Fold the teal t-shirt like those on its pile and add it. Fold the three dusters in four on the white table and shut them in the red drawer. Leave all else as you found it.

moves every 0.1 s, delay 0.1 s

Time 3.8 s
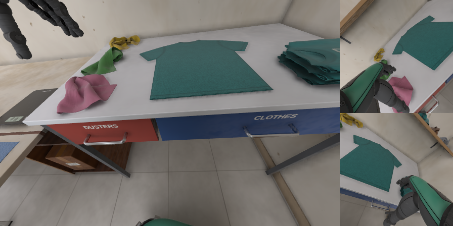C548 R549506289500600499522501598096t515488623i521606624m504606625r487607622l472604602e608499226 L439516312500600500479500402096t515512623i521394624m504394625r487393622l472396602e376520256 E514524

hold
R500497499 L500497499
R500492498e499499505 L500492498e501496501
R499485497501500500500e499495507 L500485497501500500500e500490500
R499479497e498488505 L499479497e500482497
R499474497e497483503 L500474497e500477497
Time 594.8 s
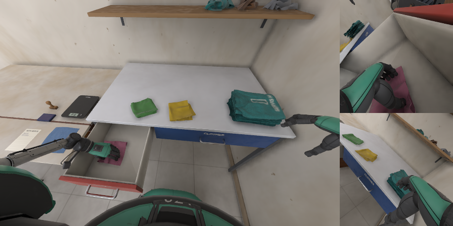C550 R605592293491598516477483596088t515495625i521599625m504598625r487599622l472599605e613538180 L407674305501600500400501503068t514496624i521415625m504412626r488415622l473412610e379568252 E506546

Lt502508499i500496500m500493499r500495500l500496499
Lr500497500
Lt502505500i500496501m500496500r500496500l499494498
Lt502503500m500501500
Lt502503500i500496500m500500501r500496500l500495498
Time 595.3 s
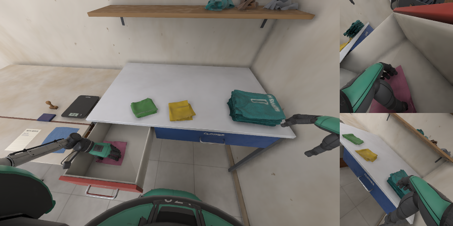C550 R606592293491598516477483596088t515495625i521599625m504598625r487599622l472599605e613538180 L407674305501600500400501503083t515505623i521410625m504405625r488409622l473409609e379568252 E506546

L499502499500500500500r500497500
Lt501503500i500495499m500497500r500495500l500496498
Lt501502500i500497500
hold
Lt501500500
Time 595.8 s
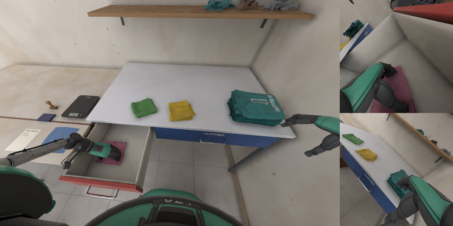C550 R606592293491598516477483596088t515495625i521599625m504598625r487599622l472599605e613538180 L407674305500600500400500503089t516507624i521403625m504403625r487402622l473404607e379568252 E506546

Lt500499500
Lt500498501
hold
Lt500497501
hold
Lt500497500
L500498500t500497501
L500490500t500496501
L501482500500499499500
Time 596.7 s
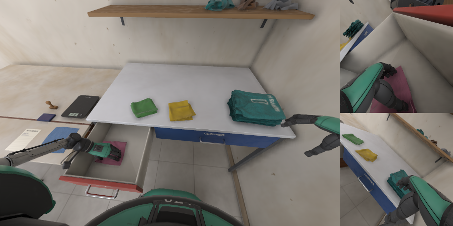C550 R606592293491598515477483596088t515495625i521599625m504598625r487599622l472599605e613538180 L407674305500600500400500503087t515505625i521403625m504403625r487402622l473404607e379568251 E506546

L502477500500498500500t500499500
L504473501500496500500t500501499m500501500r500503500l499500500
L508470503500493500500t500497500i500503500m500502500r500507500l500503501
L512467506500491500500t500500499i500502500m500503500r500501500l499500500
L516464508499490500500t500497500m500502500r500501500
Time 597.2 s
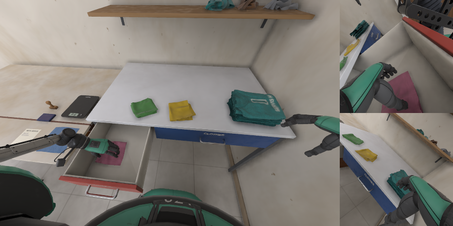C550 R606592293491598515477483596088t515495625i521599625m504598625r487599622l472599605e613538180 L410661306500600500400500496083t515502625i521405625m504404625r488407622l473408608e375558249 E506546

L519462510499489500500t500490501i500505501m500504501r500501500l499498499
L521463511500489500500t500499500i500501500m500501500
L520465512500489500500t500493500i500504500m500503500r500503500l499500500
L519467514500490499500t499502499i500499499l499499500
L518468517500490499500t499500500i500500499m500501500r500503500l500499500
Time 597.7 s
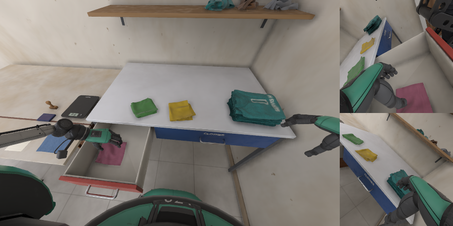C550 R606592293491598515477483596088t515495625i521599625m504598625r487599622l472599605e613538180 L419643311499600500403499477072t515495625i521409626m504408625r488408622l473410609e371545248 E506546

L519470518500490500500t500495500i500504500m500503500
L519471520500490500500t500498500i500503500l500502500
L519472521500490500500t500497500i500504501m500501500r500502500
L515478517500492499500t500489499i500508500m500504500r500502500
L508488509t500499500i500502500m500501500
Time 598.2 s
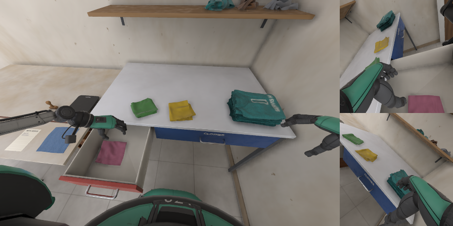C550 R606592293491598515477483596088t515495625i521599625m504598625r487599622l472599605e613538180 L428628321500600500408500461067t515493625i521412626m504411625r488411622l473411609e371542248 E506546

Lt500492500i500505500m500504500
L500500500500500500500t500506500i500497500m500501500l500501501
hold
Ll500500501
L500498503t500501500i500501500m500501500r500502500
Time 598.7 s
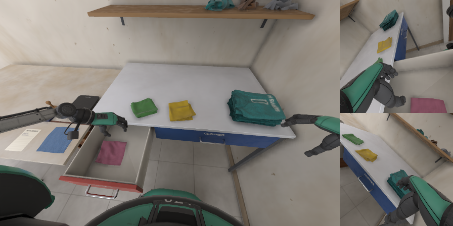C550 R606592293491598515477483596088t515495625i521599625m504598625r487599622l472599605e613538180 L430627322500600500409500459063t515492624i521414625m504414625r488412622l472411609e371542249 E506546

L503489518500499500500i500501500l500499499
L506480534500497499500t500497500i500502500m500503500r500502500l500500499
L508477543500496499500t500496500m500501500r500502500l500501499
L507482542501497499500t500492500i500504500m500502500r500503500l499501499
L506488539501497499500t500499500i500501500m500501500l499499499
